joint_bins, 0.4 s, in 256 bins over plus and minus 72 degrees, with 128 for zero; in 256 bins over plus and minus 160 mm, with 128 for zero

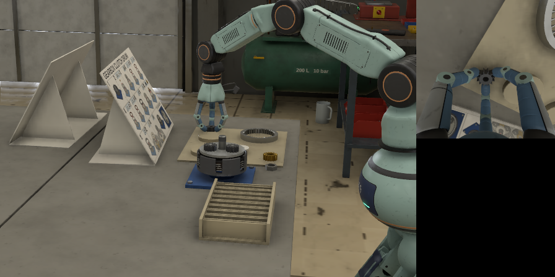R joints 43 56 59 6 59 -129, 461 -451 16, -1 -1 -100, 10 99 -1, 29, tips 0 -22 146, 19 11 146, -19 11 146. Torso joints 271. Base. Camera 548 1740 644, -3 -96 -29, -100 3 1

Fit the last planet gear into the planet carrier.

128 122 129 128 132 128 23 128 129 128 126 127 128 130 127 128 128 128 128 128
